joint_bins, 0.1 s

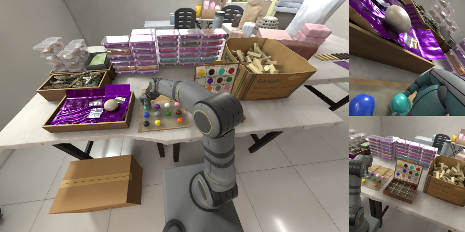R joints -11 18 15 97 16 31 -33, 502 243 28, 0 0 -100, 71 70 0, 17, tips 13 18 104, 13 60 105, 5 36 62. Torso joints 309. Base. Camera 15 149 525, 62 -9 -78, -14 -99 0

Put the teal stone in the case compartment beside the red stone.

128 128 128 128 128 128 128 49 127 126 128 127 130 128 128 128 128 128 128 128 128
